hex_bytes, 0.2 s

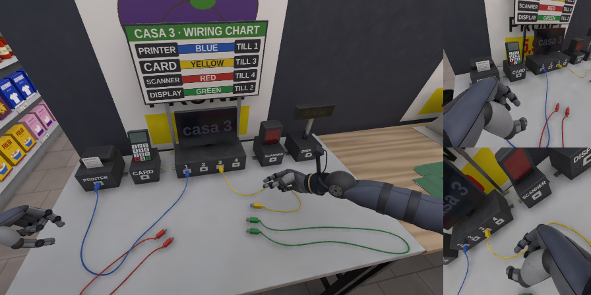R 157 518 432, -91 41 2, 23 45 86, 16, tips 15 25 124, 15 69 126, 7 44 75, -10 40 66, -22 39 60. L -406 454 227, 64 76 11, 4 11 -99, 13, tips 14 -27 124, 15 -67 125, 7 -44 74, -10 -40 66, -21 -39 59. Base. Head -12 40. Camera 632, 0 64 77, 100 0 0

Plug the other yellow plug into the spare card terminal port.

7637D07A77846CA6B3D4E800800800800800800800800800800800800800800800800800800800800800DC8800800800800800800800800800800800800800800800800800800800800
